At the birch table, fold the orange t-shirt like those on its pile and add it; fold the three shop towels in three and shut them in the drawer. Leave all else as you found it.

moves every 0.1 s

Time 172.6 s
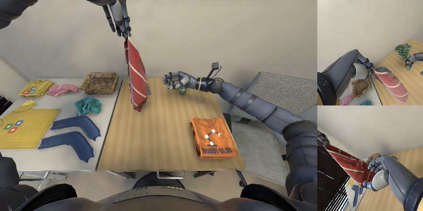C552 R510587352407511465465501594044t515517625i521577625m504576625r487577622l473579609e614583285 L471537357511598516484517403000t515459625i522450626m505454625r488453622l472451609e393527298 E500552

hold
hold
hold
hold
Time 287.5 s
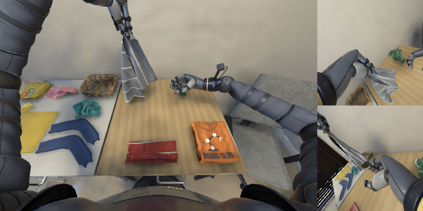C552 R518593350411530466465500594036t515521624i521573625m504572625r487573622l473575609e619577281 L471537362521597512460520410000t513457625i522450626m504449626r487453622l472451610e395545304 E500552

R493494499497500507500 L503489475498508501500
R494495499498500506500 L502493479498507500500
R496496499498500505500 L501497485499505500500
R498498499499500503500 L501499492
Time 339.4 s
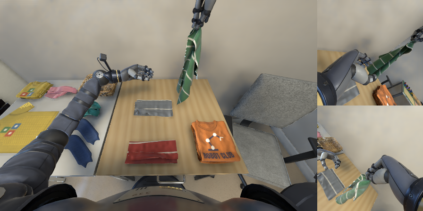C552 R532533367483598511458483589000t513539625i521550625m505549626r487547621l472549609e607511286 L487585363593514467467499406036t515478625i521427625m504427625r487427622l473425609e400602286 E500552

hold
hold
hold
hold
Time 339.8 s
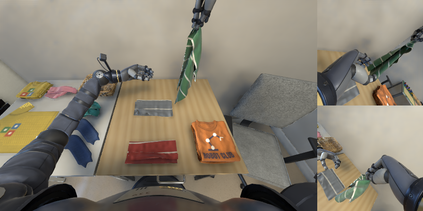C552 R532533367483598511458483589000t513539625i521550625m505549626r487547621l472549609e607511286 L487585363593514467467499406036t515478625i521427625m504427625r487427622l473425609e400602286 E500552

hold
hold
hold
hold
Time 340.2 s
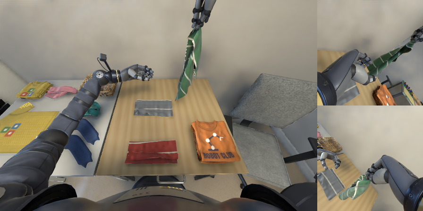C552 R532533367483598511458483589000t513539625i521550625m505549626r487547621l472549609e607511286 L487585363593514467467499406036t515478625i521427625m504427625r487427622l473425609e400602286 E500552

hold
hold
hold
hold
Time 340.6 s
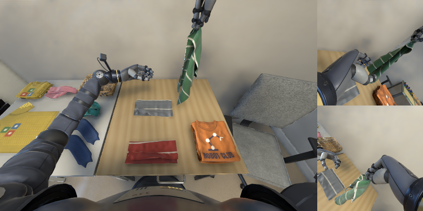C552 R532533367483598511458483589000t513539625i521550625m505549626r487547621l472549609e607511286 L487585363593514467467499406036t515478625i521427625m504427625r487427622l473425609e400602286 E500552

hold
hold
hold
hold
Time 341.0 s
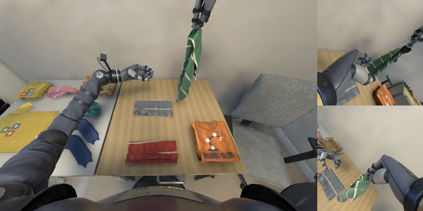C552 R532533367483598511458483589000t513539625i521550625m505549626r487547621l472549609e607511286 L487585363593514467467499406036t515478625i521427625m504427625r487427622l473425609e400602286 E500552

hold
hold
hold
hold
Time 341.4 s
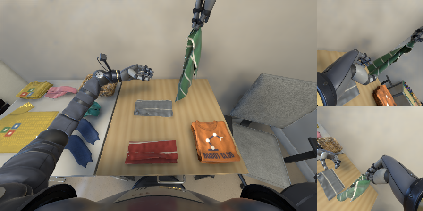C552 R532533367483598511458483589000t513539625i521550625m505549626r487547621l472549609e607511286 L487585363593514467467499406036t515478625i521427625m504427625r487427622l473425609e400602286 E500552

hold
hold
hold
hold
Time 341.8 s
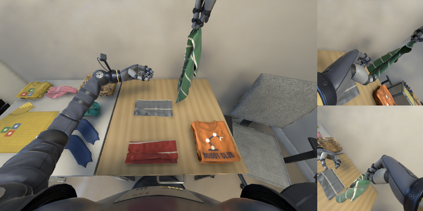C552 R532533367483598511458483589000t513539625i521550625m505549626r487547621l472549609e607511286 L487585363593514467467499406036t515478625i521427625m504427625r487427622l473425609e400602286 E500552

hold
hold
hold
hold
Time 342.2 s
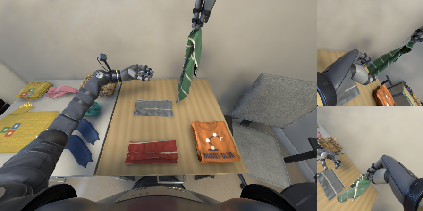C552 R532533367483598511458483589000t513539625i521550625m505549626r487547621l472549609e607511286 L487585363593514467467499406036t515478625i521427625m504427625r487427622l473425609e400602286 E500552

hold
hold
hold
hold
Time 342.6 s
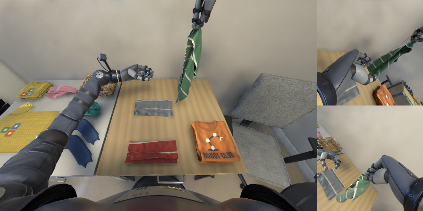C552 R532533367483598511458483589000t513539625i521550625m505549626r487547621l472549609e607511286 L487585363593514467467499406036t515478625i521427625m504427625r487427622l473425609e400602286 E500552

hold
hold
hold
hold
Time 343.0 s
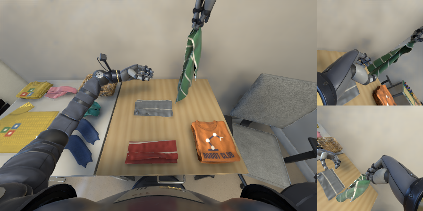C552 R532533367483598511458483589000t513539625i521550625m505549626r487547621l472549609e607511286 L487585363593514467467499406036t515478625i521427625m504427625r487427622l473425609e400602286 E500552

hold
hold
hold
hold
